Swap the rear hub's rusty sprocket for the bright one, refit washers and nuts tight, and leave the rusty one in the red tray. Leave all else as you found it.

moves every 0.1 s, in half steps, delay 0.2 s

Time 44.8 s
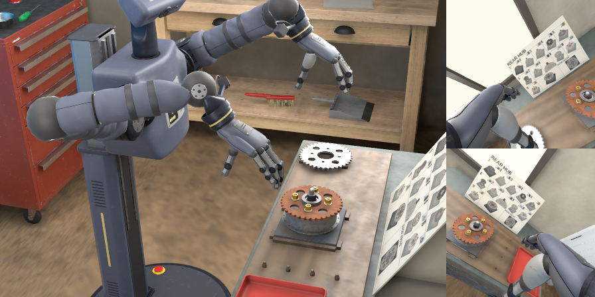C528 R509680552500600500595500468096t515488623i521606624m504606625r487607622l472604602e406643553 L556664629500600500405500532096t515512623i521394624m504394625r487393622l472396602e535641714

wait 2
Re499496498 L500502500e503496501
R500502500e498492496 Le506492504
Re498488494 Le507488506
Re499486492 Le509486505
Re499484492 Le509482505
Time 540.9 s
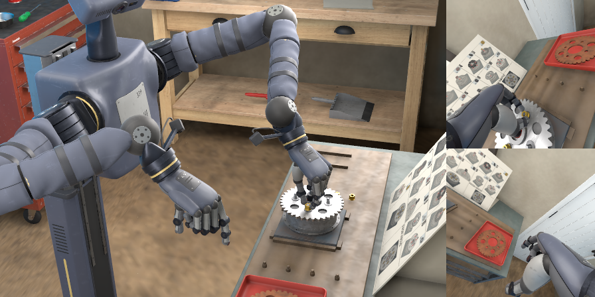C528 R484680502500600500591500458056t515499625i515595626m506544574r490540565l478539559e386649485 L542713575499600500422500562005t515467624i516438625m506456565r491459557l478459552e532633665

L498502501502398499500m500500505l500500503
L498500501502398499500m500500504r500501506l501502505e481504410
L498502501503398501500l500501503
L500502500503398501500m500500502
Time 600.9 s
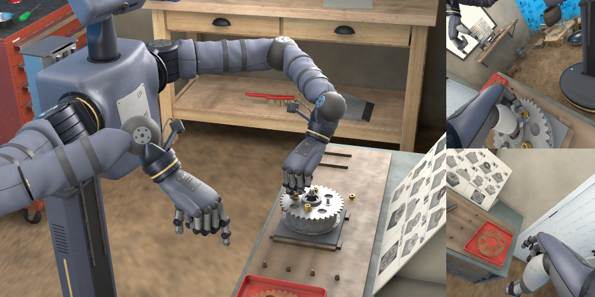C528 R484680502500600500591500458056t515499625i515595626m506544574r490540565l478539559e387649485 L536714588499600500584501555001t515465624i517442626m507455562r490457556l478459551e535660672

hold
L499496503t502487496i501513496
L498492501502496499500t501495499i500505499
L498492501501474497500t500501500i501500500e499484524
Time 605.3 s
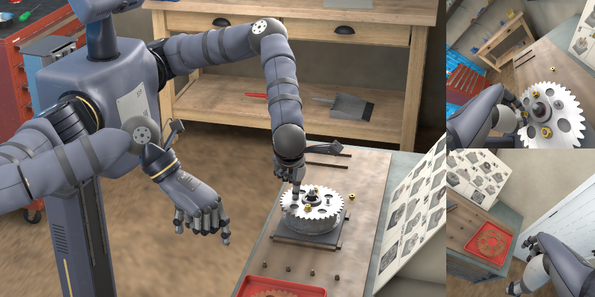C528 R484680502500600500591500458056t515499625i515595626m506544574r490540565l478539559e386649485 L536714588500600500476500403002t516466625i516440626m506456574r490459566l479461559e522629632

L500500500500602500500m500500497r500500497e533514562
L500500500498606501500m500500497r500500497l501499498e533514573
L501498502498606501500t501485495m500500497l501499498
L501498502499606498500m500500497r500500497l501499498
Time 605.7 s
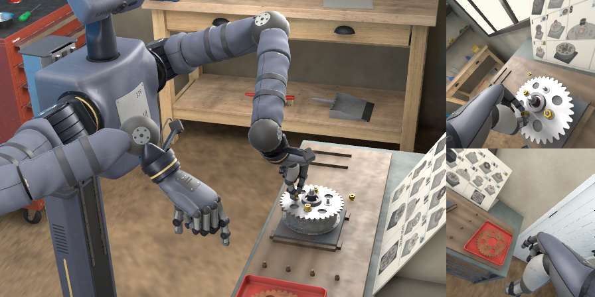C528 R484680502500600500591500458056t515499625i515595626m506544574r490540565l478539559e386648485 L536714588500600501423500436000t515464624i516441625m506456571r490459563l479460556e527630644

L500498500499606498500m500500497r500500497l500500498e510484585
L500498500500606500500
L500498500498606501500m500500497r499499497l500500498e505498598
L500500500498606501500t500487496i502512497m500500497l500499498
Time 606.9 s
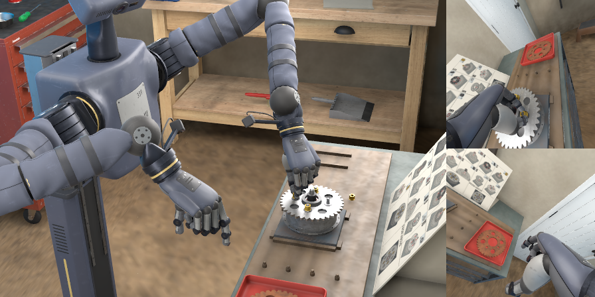C528 R484680502500600500591499458056t515499625i515595626m506544574r490540565l478539559e386648485 L536714588500600500480500598001t514464624i516442625m506455563r490458556l478458551e528624680

L502500499500552500500e522598532
L500498500500562500500e520608517
L500498500500572500500e516608502
L501500502500584500500
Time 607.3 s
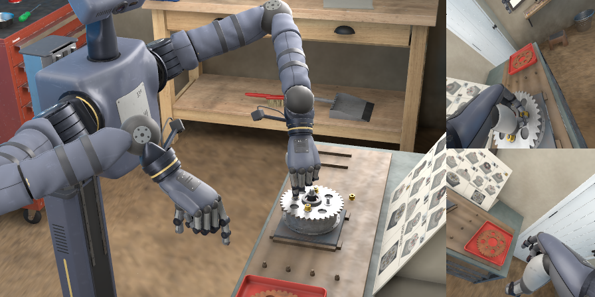C528 R484680502500600500591499458056t515499625i515595626m506544574r490540565l478539559e386649485 L536714588500600500518500598001t515464624i516442625m506455563r490458556l478458551e532644686

L501500502500598500500
L500498500500594500500
L499498498500576500500
L499498498500546500500
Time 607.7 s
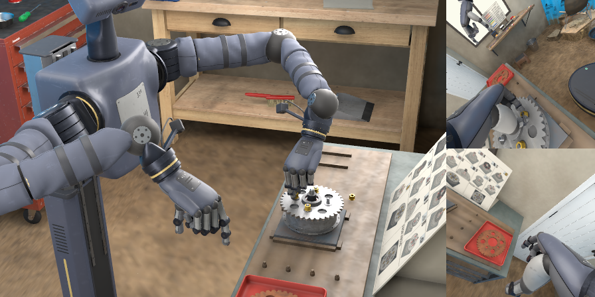C528 R484680502500600500591500458056t515499625i515595626m506544574r490540565l478539559e386648485 L536714588500600500575500566001t515464624i516441625m506455563r490458556l478458551e535657676

L500498500500518500500
hold
hold
hold
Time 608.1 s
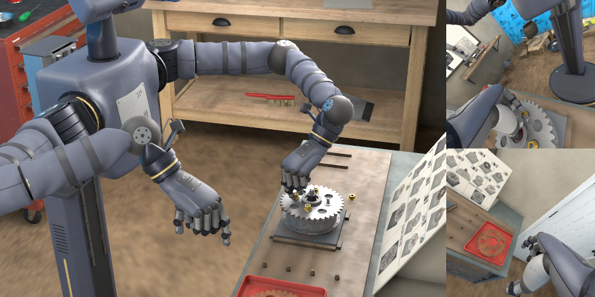C528 R484680502500600500591500458056t515499625i515595626m506544574r490540565l478539559e386648485 L536714588499600499587501549001t515464624i516441625m506455563r490458556l478458551e535659671

hold
hold
L501498502
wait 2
L501494502t501490497i502510497
L501492502500496500500t500498499i500502499
L500492500500476500500t500501500i500499500e500486522
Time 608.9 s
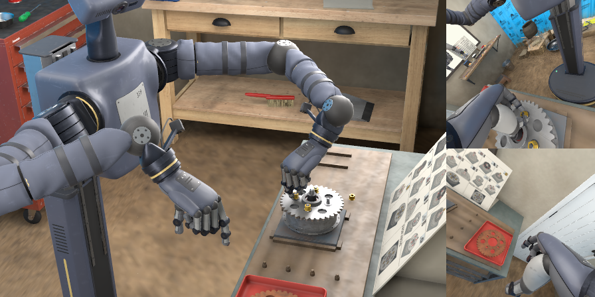C528 R484680502500600500591500458056t515499625i515595626m506544574r490540565l478539559e386648485 L536713588500600500587500549002t515464624i516441626m506455563r490458556l478458551e535659671

L500494500500450500500t500503500i500498500
L501498502500424500500t500504500i500497500
L499502503500408500500t500504500i499496500e488472575
L498500501500410500500
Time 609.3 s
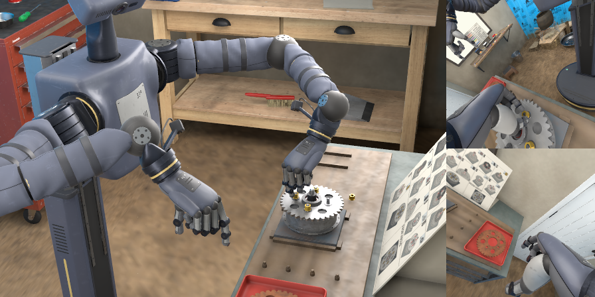C528 R484680502500600500591500458056t515499625i515595626m506544574r490540565l478539559e386649485 L537713588500600500565500576005t515467624i516438626m506455563r490458556l478458551e534656679

L498498501500422500500e488446538
L500500500500428500500t500501500m500502503r500501502l501502502
L499498498499434498500t500501500m500501503r500502506l500501503
L497500499498438501500m500501507r500500505l501502506
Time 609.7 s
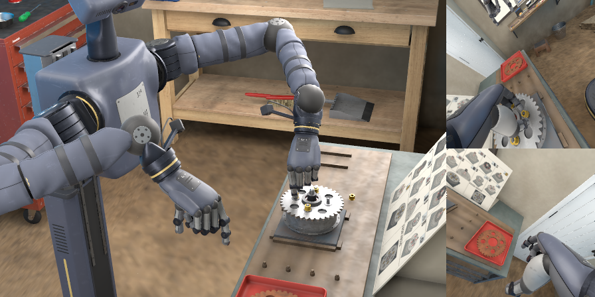C528 R484680502500600500591500458056t515499625i515595626m506544574r490540565l478539559e386649485 L537713588500600501509499600009t515469624i515435626m506455564r490458557l478459552e532645688

L498500501498440501500t500501500i500501500m500500504r500501503l500501505e497486499
L501500502500436500500r500500502l500500503
L500500500500430500500m500500502r500500502l500500502
L501498497500426500500r500500502
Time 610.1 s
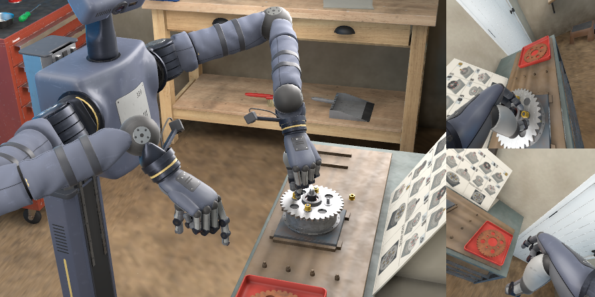C528 R484680502500600500591500458056t515499625i515595626m506544574r490540565l478539559e386648485 L536713588500600500457500590009t515470624i515436626m507457569r490460562l478460558e531641688

L501498497500416500500m500500502r500500502
L502500499502404499500m500500502r500500502l500500501e512500425
L500500500502396499500m500500502r500500502
L499502498502394499500m500500502e505496400
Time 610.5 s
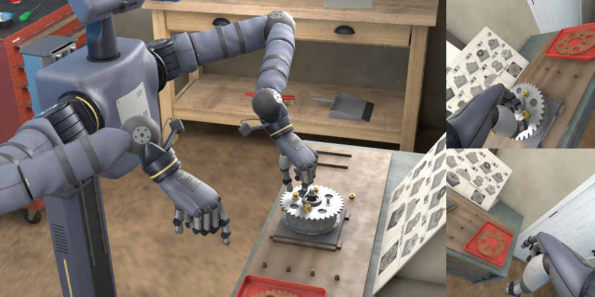C528 R484680502500600500591500458056t515499625i515595626m506544574r490540565l478539559e386648485 L536712588499600500416500554009t515470624i515437626m507457571r490459565l478461559e533642678

L499502498502394499500m499500502
L500502500502394499500
L498502501503396501500e487498408
L499502503503396503500e474462409
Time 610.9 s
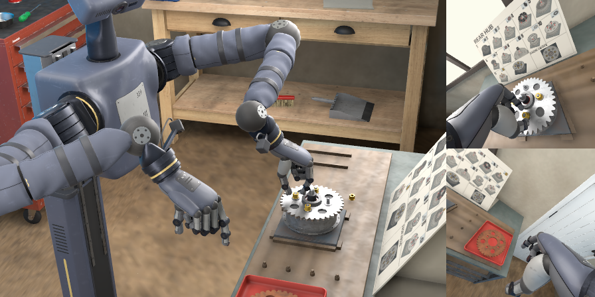C528 R484680502500600500591500458056t515499625i515595626m506544574r490540565l478539559e386649485 L537712588500600499402500478009t515470624i515436626m506457574r490459566l478460559e534643658

L500498500503394501500e474468422
L497498499502396499500e480496437
L498500501501408502500e484500452
L501500502501424502500e485492465
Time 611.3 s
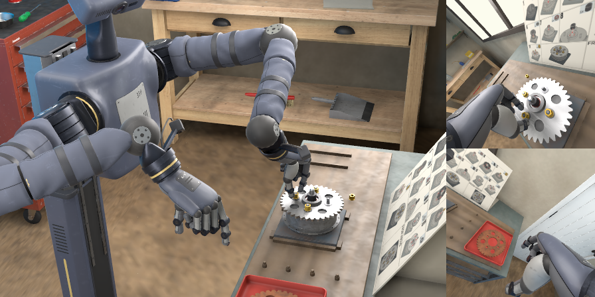C528 R483680502500600500591499458056t515499625i515595626m506544574r490540565l478539559e386649485 L536713588500600500453500412009t515470624i515436626m506457574r490459566l478460559e529639641

L500500500500444500500e474462463
L500500500500464500500e464442461
L500496500500482500500e474456474
L500496500500494500500
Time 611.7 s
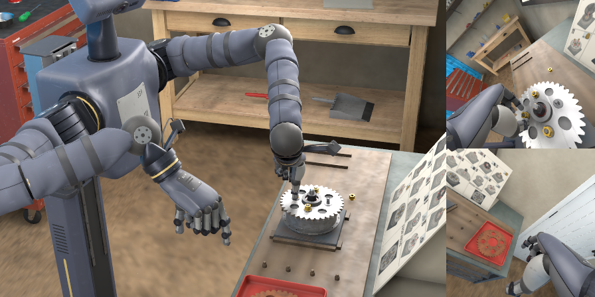C528 R484680502500600500591500458056t515499625i515595626m506544574r490540565l478539559e386649485 L536713588500600500487500401009t515470624i515436626m506457574r490459566l478460559e523632633

hold
hold
hold
L497500499
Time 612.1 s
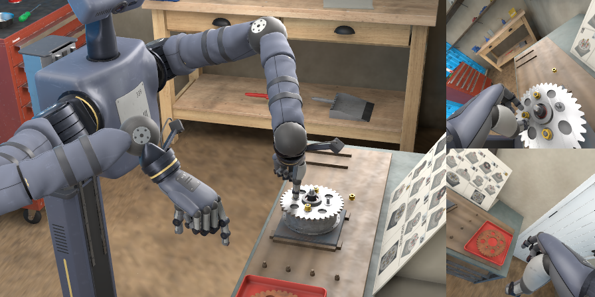C528 R484680502500600500591500458056t515499625i515595626m506544574r490540565l478539559e386648485 L537712588500600500490500400009t515470624i515436626m506457574r490459566l478460559e522630632

hold
L497502499
hold
hold
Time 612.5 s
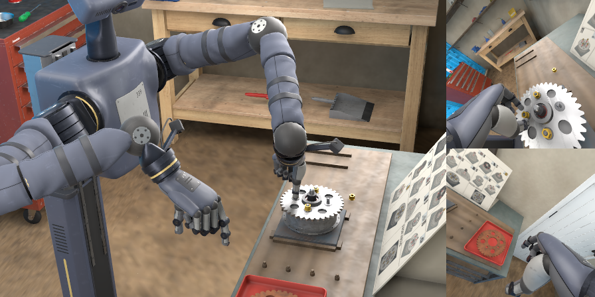C528 R484680502500600500591500458056t515499625i515595626m506544574r490540565l478539559e386648485 L536713588500600500490500400009t515470624i515436626m506457574r490459566l478460559e522630631

hold
L499502498t500495500i501506500
L500506500
Li501506500
L500502500498506501500t500496500i500501499
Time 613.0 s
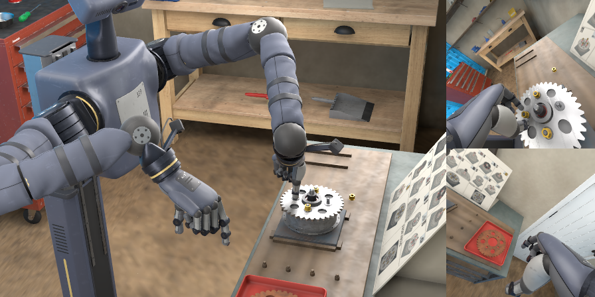C528 R484680502500600500591500458056t515499625i515595626m506544574r490540565l478539559e386648485 L536713587500600500490500401006t515468624i516439626m506457574r490459566l478460559e522630631

L500500500498528501500t500498499i500505498
L500500500500552500500t501493498i502511497m500500498r500500498l501500499
L500500500500578500500t501488496i502516495m501500497r500500497l501500497e505482526
L500498500500598500500t501487496e521500550
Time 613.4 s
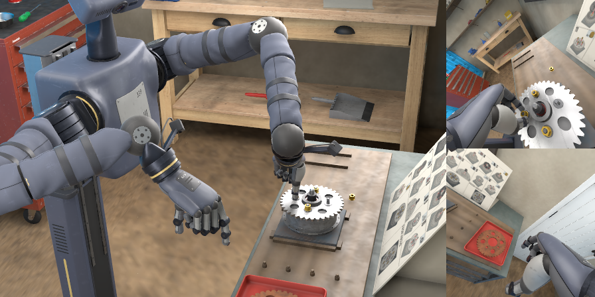C528 R484680502500600500591500458056t515499625i515595626m506544574r490540565l478539559e386648485 L536714588500600500470500405002t515466624i516441626m506457574r490459566l478460559e522629633

L498500501500606500500t501486495i502516494m500500497r500500497e533518568
L500500500500606500500m500500497r500500497l500500498
L499498498499606498500t501487496m500500497l501500498
L497498499497606499500m500500497r500500497l501499498
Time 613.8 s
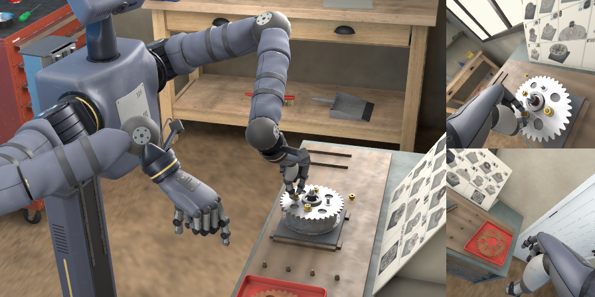C528 R484680502500600500591500458056t515499625i515595626m506544574r490540565l478539559e386649485 L536714588499600500412500452001t515465624i516442626m506456570r490460562l479460556e527629645

L498498501498606501500m500500497l500499498e511490593
L498498501500608500500
L499500498500608500500t501489496i502512496m500500497r500499497l500500498e504500596
L497500499500604500500t500490497i502511496m500500497l500499498
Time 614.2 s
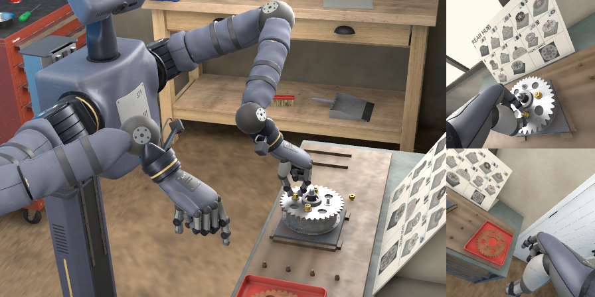C528 R484680502500600500591500458056t515499625i515595626m506544574r490540565l478539559e386649485 L536713588500600500402500520001t516465624i516442626m507456567r490460559l479459554e530627665

L498500501498592501500t501488496i502512496e493498566
L498500501499580503500t502487496i503514495m500499498r499499499l500499499
L499500503501572502500i503515495
L498500501499558503500r500498499
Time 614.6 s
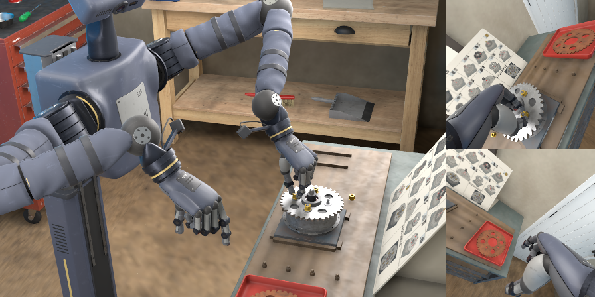C528 R484680502500600500591500458056t515499625i515595626m506544574r490540565l478539559e386649485 L536714588500600501447500585001t514465624i516442626m507456563r490459557l478458552e529626679

L500498500498546501500i502516494
L500498500500542500500e508526514
L500500500500542500500e519566535
L500500500500546500500e523592538
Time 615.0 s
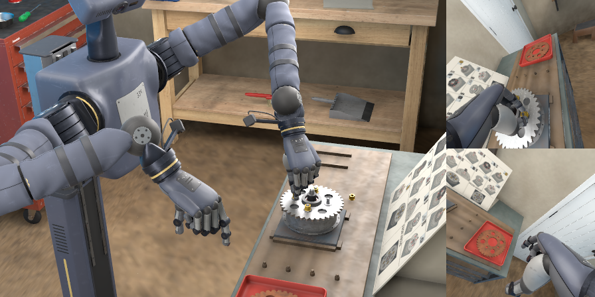C528 R484680502500600500591500458056t515499625i515595626m506544574r490540565l478539559e386648485 L536714587501600500480500598001t514465624i517442626m507455563r490457556l478458551e528625680

L498500501500558500500t503486495i501514495e521604528
L498500501500568500500e518610507
L501498502500578500500e515600485
L501500502500592500500
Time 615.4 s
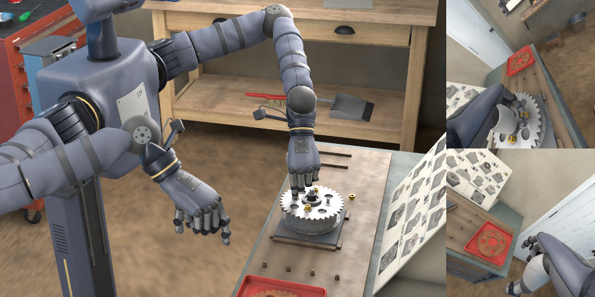C528 R484680502500600500591500458056t515499625i515595626m506544574r490540565l478539559e386649485 L536714587500600500519500598002t514465624i516443626m507455563r490457556l478458551e532647686

L500500500500596500500
L500498500500584500500e509516429
L500498500500564500500
L498498501500534500500
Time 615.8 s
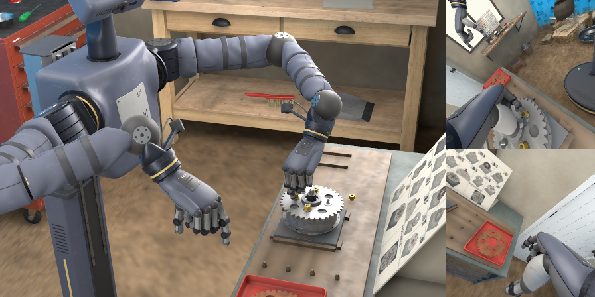C528 R484680502500600500591500458056t515499625i515595626m506544574r490540565l478539559e386649485 L536714588500600500575500566001t515465624i516442626m507455563r490457556l478458551e535658674

hold
hold
hold
L500496500t502487496i502513495
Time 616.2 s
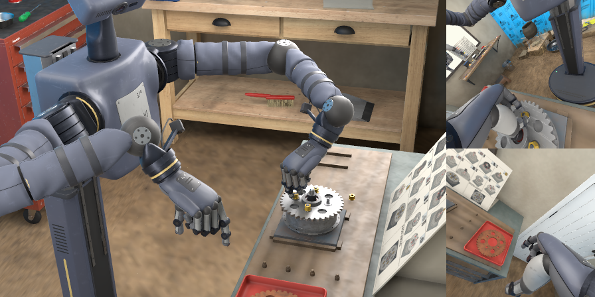C528 R484680502500600500591500458056t515499625i515595626m506544574r490540565l478539559e386649485 L536714588499600500587501549002t515465624i516443626m507455563r490457556l478458551e535658670

L500492500502496499500t501494498i501506498
L500492500500474500500t500501500i500499500
L500494500499448498500t500502500i500498500
L499498503499424498500t500503500i500497500e492480569
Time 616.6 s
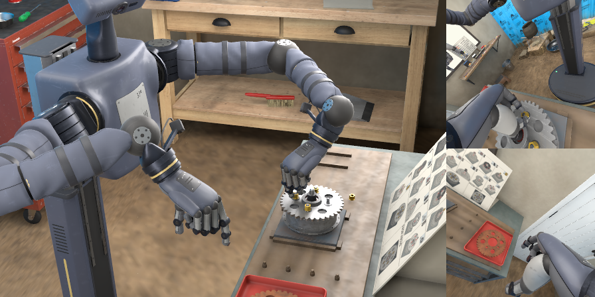C528 R484680502500600500591500458056t515499625i515595626m506544574r490540565l478539559e386649485 L536713587499600500583500556003t515466624i516442626m507455563r490457556l478458551e535658672

L499500503500408500500t500504500i499496500
L501500502498412501500t500504500i499495500m500500502r500501502l500501501e487454557
L500500500498424501500t500502500m500501507r500502506l500500503
L500500500500430500500m500500506r500501504l500501503e489442520
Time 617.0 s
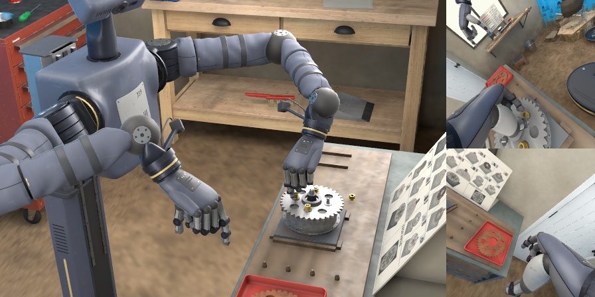C528 R484680502500600500591500458056t515499625i515595626m506544574r490540565l478539559e386648485 L536713588500600500536500593009t515470624i515438626m507455563r490457556l478458551e533651685

L497500499500434500500m500500503r500503504l501502506
L498500501500436500500m500502504r500502504e493460503
L498500501500438500500m500502504e498490501
L500500500500436500500l500500502
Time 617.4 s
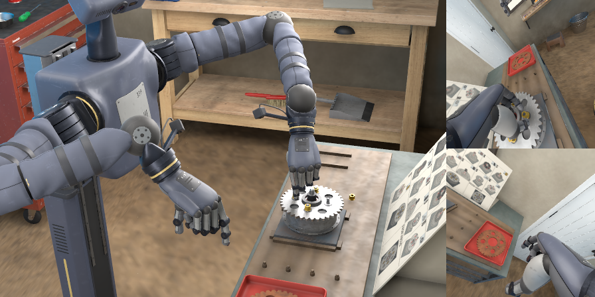C528 R484680502500600500591500458056t515499625i515595626m506544574r490540565l478539559e386648485 L536713588500600500487500599010t515471624i515435626m507456569r491460562l479461557e531641688

L500500500500430500500m499500502r500500502
L502500499500424500500m499499502l500500501
L501498497500414500500r500499501
L501500497500404500500r500499501e511498428
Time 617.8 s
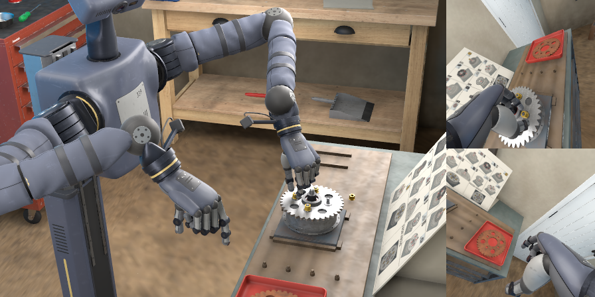C528 R484680502500600500591500458056t515499625i515595626m506544574r490540565l478539559e386648485 L536713588500600500446500584009t515471624i515435626m506458572r491461565l479461559e532641685

L502500499500396500500m500499501
L502502499502394499500e505498398
L500502500502394499500
L498502501503396501500e494510405
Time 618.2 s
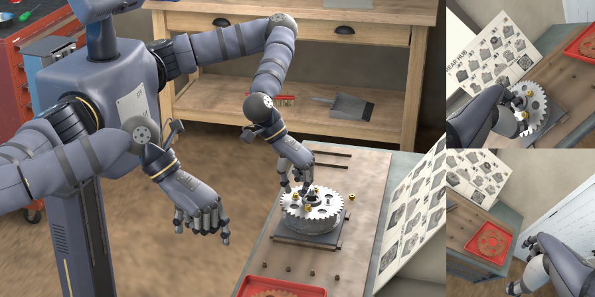C528 R484680502500600500591500458056t515499625i515595626m506544574r490540565l478539559e386649485 L536712587499600499404500527009t515471624i515436626m506457574r491460566l479461559e534642667

L498502501503396501500e486498406
L499502503503394501500e480488413
L500500500503394501500e480490426
L500500500501396502500e477486436
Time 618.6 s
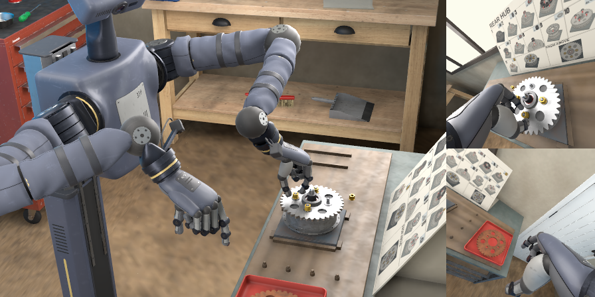C528 R484680502500600500591499458056t515499625i515595626m506544574r490540565l478539559e386648485 L536713588500600499418500443010t515471624i515436626m506456574r491460566l479461559e532641648

L500500500501408502500e478482448
L498500501501424502500e482484462
L498500501501446502500e471454462
L500498500500464500500e463438459
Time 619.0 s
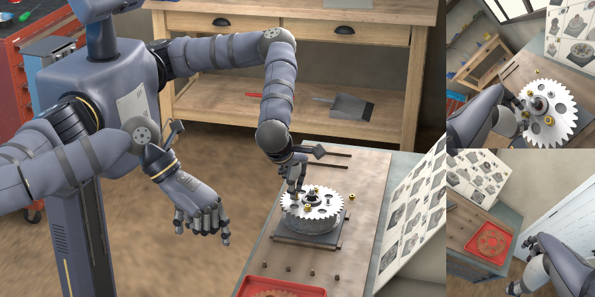C528 R484680502500600500591500458056t515499625i515595626m506544574r490540565l478539559e386649485 L536713588500600500473500404010t515471624i515436626m506456574r491460566l479461559e527638637

L502496499499480498500e474458474
hold
hold
hold
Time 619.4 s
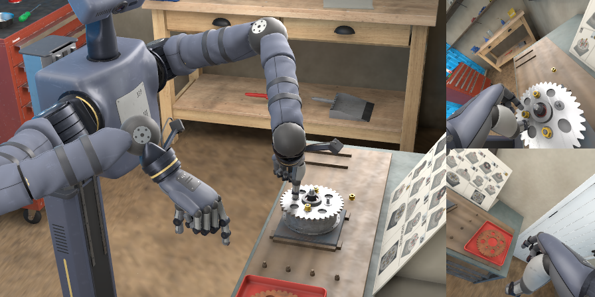C528 R483680502501600500591499458056t515499625i515595626m506544574r490540565l478539559e386648485 L536713587501600500491500400010t515471624i515436626m506456574r491460566l479461559e522630631

hold
hold
hold
L501500502
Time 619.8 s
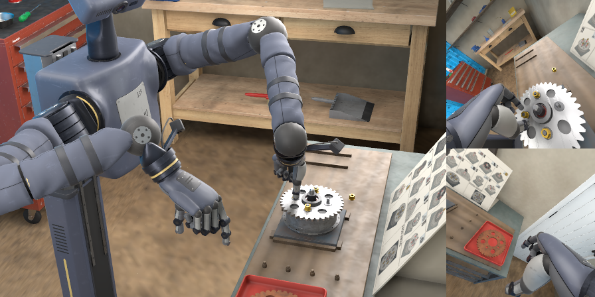C528 R484680502500600500591500458056t515499625i515595626m506544574r490540565l478539559e386648485 L536713588500600500491500400010t515471624i515436626m506456574r491460566l479461559e522630631

hold
hold
hold
L500502500t500498500i501504499
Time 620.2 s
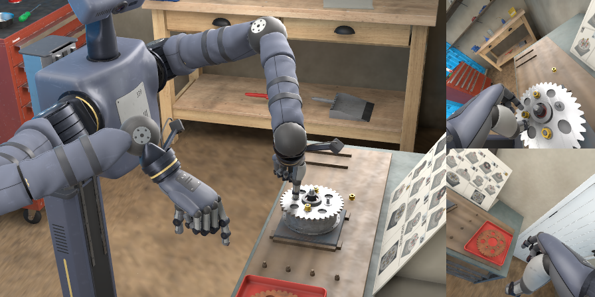C528 R484680502500600500591500458056t515499625i515595626m506544574r490540565l478539559e386648485 L536713588500600500490500400010t515471624i515436626m506456574r491460566l479461559e522630631

L500504500t500496501i501506500
L501504502500502500500t500496500
L501502502500506500500t500496500i500504500
L500500500500528500500t500495500i499500500
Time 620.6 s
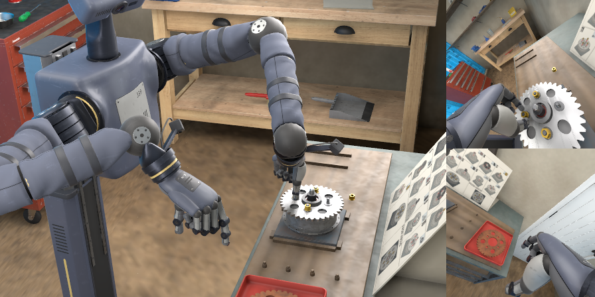C528 R484680502500600500591500458056t515499625i515595626m506544574r490540565l478539559e386648485 L536713588500600500489500401004t515467625i516440626m506456574r491460566l479461559e522630631

L500500500500552500500t500498499i500504499
L498500501500578500500t500493498i501509497m500500498r499500499l500500499e507486527
L499500503501598502500t500489496i502515495m500500497r500500497l501500497e522498552
L499500503501606502500t500488496m500500497e534516570
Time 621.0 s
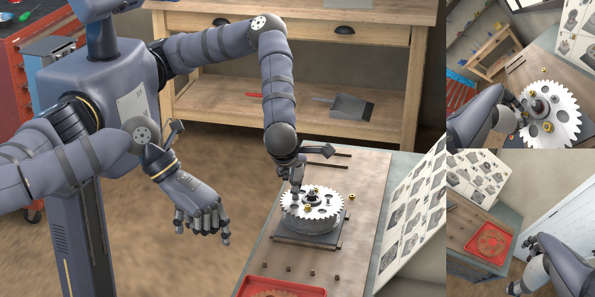C528 R484680502500600500591500458056t515499625i515595626m506544574r490540565l478539559e386648485 L536713588500600500455500411003t516466624i516441626m506456574r490460566l479461559e523628635

L498500501500606500500t500486495i503515494m500500497r500500497e540530583
L498498501497606499500t499486495i502514495m500500497r500500497l500500498
L498500501497608499500m500500497l500500498
L497498503500608500500i502513495m500500497r500500497l500500498
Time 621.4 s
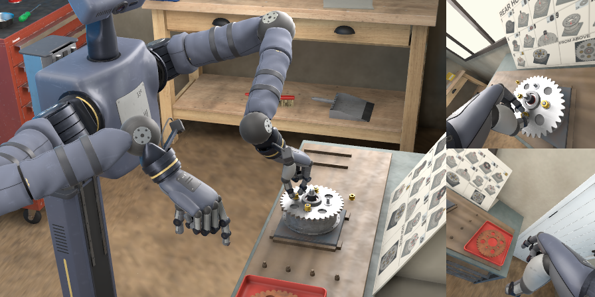C528 R484680502500600500591500458056t515499625i515595626m506544574r490540565l478539559e386648485 L537713587500600500402500480001t517465624i516443625m506456570r490460562l479461556e530631651

L497500503500608500500m500500497r500500497l501499498e505496600
L500502504500608500500
L500504506500604500500t497494498i502509497m500500497r500499498l500499498e496502593
L501506508498592501500t499500500i501503499
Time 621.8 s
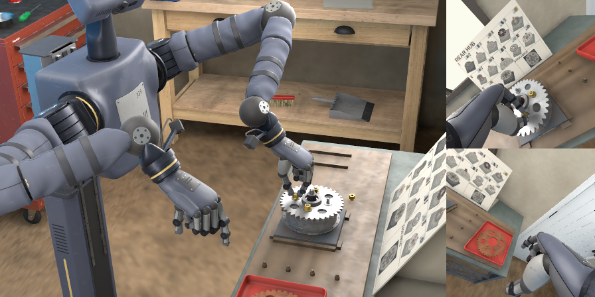C528 R483680502500600500591500458056t515499625i515595626m506544574r490540565l478539559e386649485 L536713587500600500418500557000t517460622i517447624m506456566r491460559l479460553e531630671

L500508506499582503500t499499500i500503499m500500499r499498500l500499500
L500508504501574502500t500498500i500505499e490484522
L502508504501562502500t500497499i501506498
L503508503501552502500t500496499i501507498r500499499e501506508
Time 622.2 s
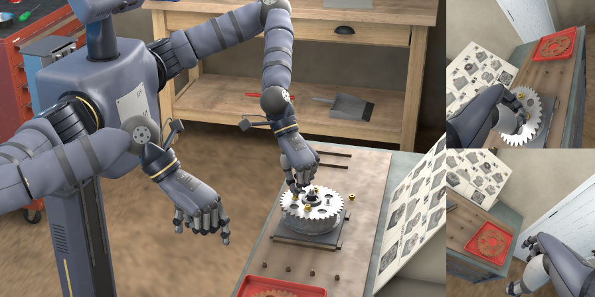C528 R484680502500600500591500458056t515499625i515595626m506544574r490540565l478539559e386649485 L536712587500600500465500594000t516459622i517447624m506456565r490458558l479459553e529628682

L503508503500546500500t500495498i501508497m500500499l500500499e513548521
L503508503500548500500t500493497i501508496m500499499r500499498e518576527
L503510503501556502500l500500499e518596527
L503508503501566502500m500499499l500500499e517608510
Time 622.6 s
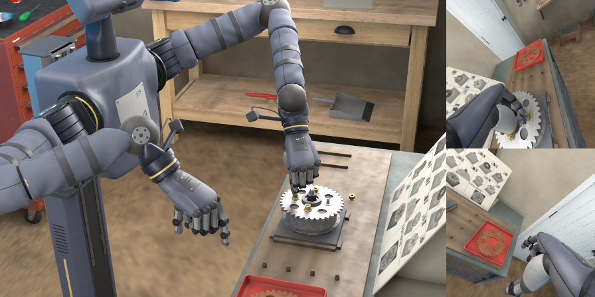C528 R483680502501600500591499458056t515499625i515595626m506544574r490540565l478539559e386648485 L536712587501600500496500600000t516460622i517448624m506456564r490457557l479459552e530635685

L503508503501572502500e515604489
L503508503501584502500e514582466
L503508503501598502500e513552434
L503508501501592502500e510530426
